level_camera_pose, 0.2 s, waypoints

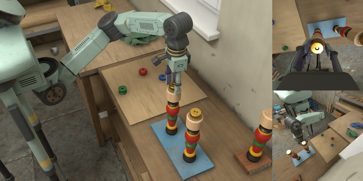R 104 662 733, 0 100 0, 23 0 -97, 46. Base. Camera 953, -4 68 73, 100 6 0
R526666433500600500523500403046 B500500500

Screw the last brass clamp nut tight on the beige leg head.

R526665434500600500566500425047
